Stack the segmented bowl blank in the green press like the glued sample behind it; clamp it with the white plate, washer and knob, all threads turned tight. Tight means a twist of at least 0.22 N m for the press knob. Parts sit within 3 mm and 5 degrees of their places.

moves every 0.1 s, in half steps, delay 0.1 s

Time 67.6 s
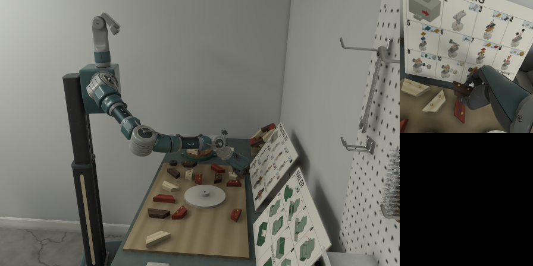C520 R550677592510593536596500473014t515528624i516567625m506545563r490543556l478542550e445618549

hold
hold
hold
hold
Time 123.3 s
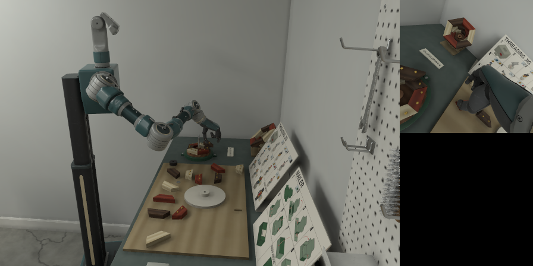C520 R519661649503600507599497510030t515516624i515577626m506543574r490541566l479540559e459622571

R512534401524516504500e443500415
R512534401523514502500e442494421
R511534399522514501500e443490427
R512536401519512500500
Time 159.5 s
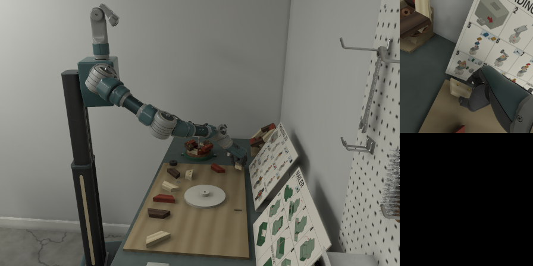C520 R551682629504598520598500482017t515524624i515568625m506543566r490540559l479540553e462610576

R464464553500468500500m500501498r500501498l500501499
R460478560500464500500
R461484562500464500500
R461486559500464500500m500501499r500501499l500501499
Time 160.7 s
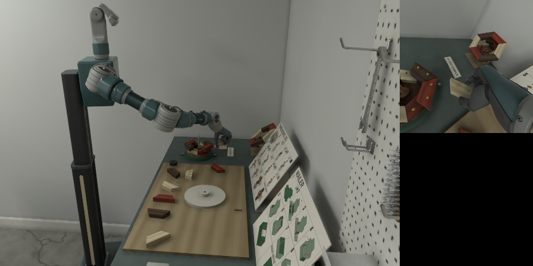C520 R529670664488598517582500557017t515524624i515568625m506545563r490543556l478542551e466603577

R463488554500464500500
R462486556500464500500
R460486560500464500500
R457488564500464500500
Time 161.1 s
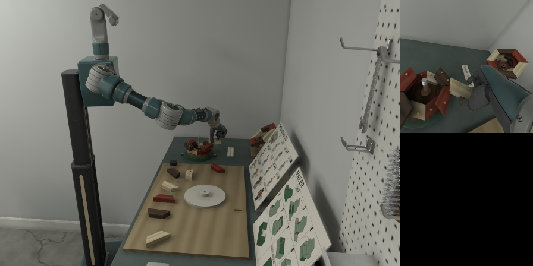C520 R522668676484598513563500577017t515524624i515568625m506545563r490543556l478542551e468603584

R454490566500466500500e510496550
R456492565500466500500e508498554
R460494560499464498500
R463498554500464500500
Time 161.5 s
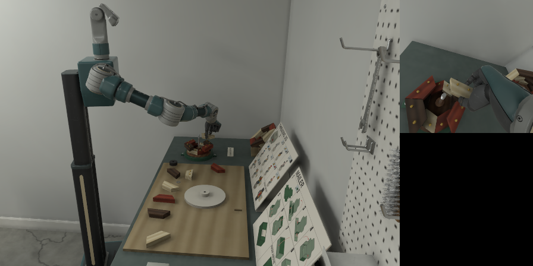C520 R513666690481598509541500591017t515524624i515568625m506545563r490543556l478542551e470603594

R466504547500466500500
R467514542500470500500
R469520538500474500500
R478524521500482500500
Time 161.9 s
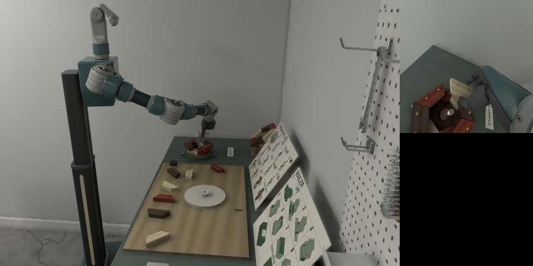C520 R506668700479598504517500599017t515524624i515568625m506545563r490543556l478542551e469605606

R487522506499490498500
R493512497
hold
R497500499
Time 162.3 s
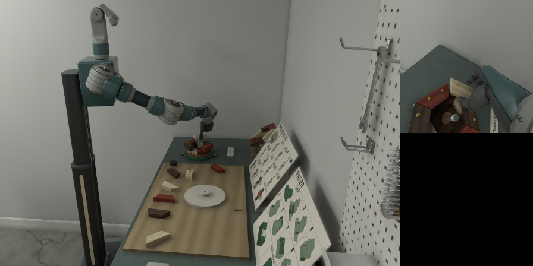C520 R504672701479598502510500599017t515524624i515568625m506545563r490543556l478542551e468607611

hold
hold
hold
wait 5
R497504499501500502500
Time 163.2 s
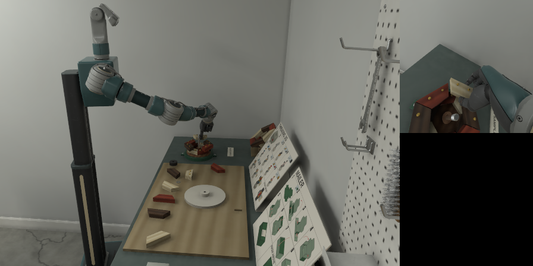C520 R504672701479598502511500599017t515524624i515568625m506545563r490543556l478542551e468607611

R498508497500502504500
R498512497
R496514498
R495514496t503516496
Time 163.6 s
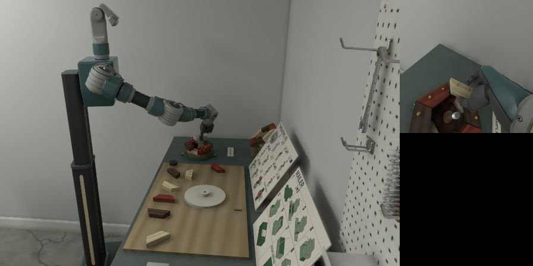C520 R504674700477597503511500599017t515524624i515568625m506545563r490543556l478542551e467608611

R496512498
R498510497
R497506499
R497506499
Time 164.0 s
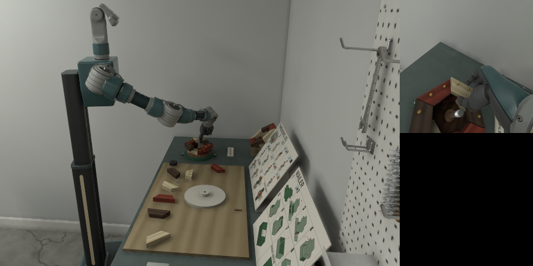C520 R504677699477597503511500599017t516524624i515568625m506545563r490543556l478542551e466609612

R497506502
R498508501
R497508502t500516496
R496506500
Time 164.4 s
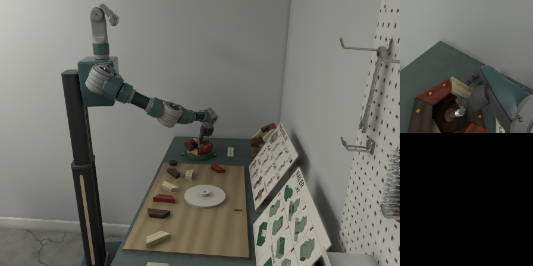C520 R504678699477597503511500599017t516524624i515568625m506545563r490543556l478542551e466610612

R496506500
R497504502
hold
hold
Rt500508498i501492498
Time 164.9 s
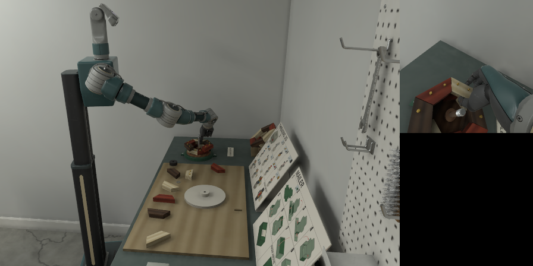C520 R504679699477597503511500599018t516523624i515568625m506545563r490543556l478542551e465610613

Rt499500500i500499500
Rt500499500i500501500
Rt500499500i500502500
Rt500499500i500502500
Rt500498500i500503500
Rt500494500i500507500m500499504r500500503l500499503
